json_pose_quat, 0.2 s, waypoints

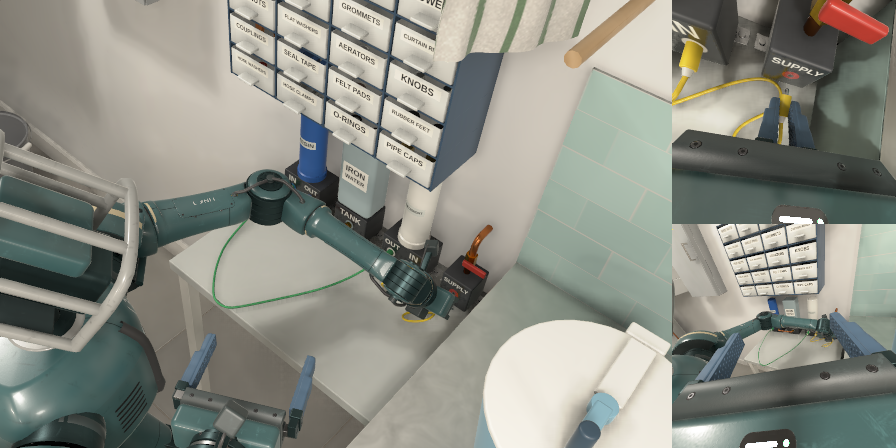R 313 -132 454, 32 94 -7, 95 -32 4, 110. L 677 242 44, 52 34 -79, 70 -70 15, 13. Base. Camera 316 -580 1149, 11 68 -72, 99 -9 7
{"right": {"position": [0.313, -0.132, 0.454], "rotation": [0.386, -0.587, -0.437, -0.562], "gripper": 0.110}, "left": {"position": [0.677, 0.242, 0.044], "rotation": [0.053, -0.864, -0.382, -0.322], "gripper": 0.013}, "base": [0.000, 0.000, 0.000]}

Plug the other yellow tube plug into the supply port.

{"left": {"position": [0.686, 0.252, 0.046], "gripper": 0.000}}
